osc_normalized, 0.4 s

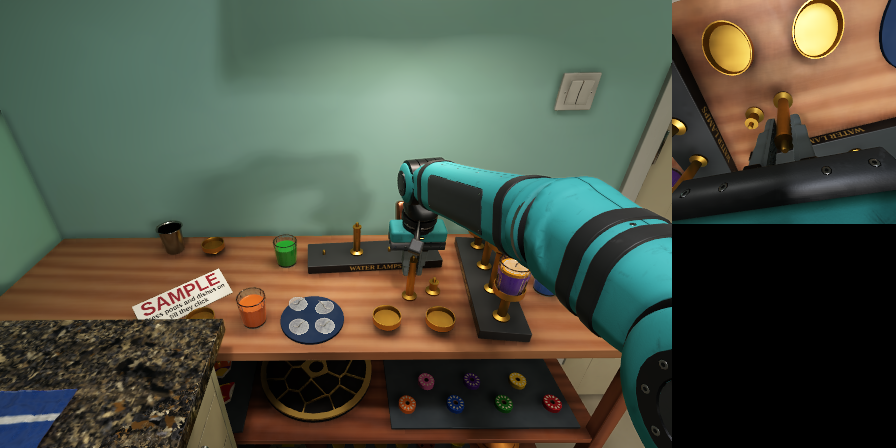R 695 33 81, 9 -1 -100, 8 100 0, 18. Base. Camera 46 242 609, 85 -5 -53, -8 -100 -2

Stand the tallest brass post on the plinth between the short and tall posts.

[0.007, 0.002, 0.091, 0.000, 0.000, 0.000, 0.88, 0.000, 0.000, 0.000]
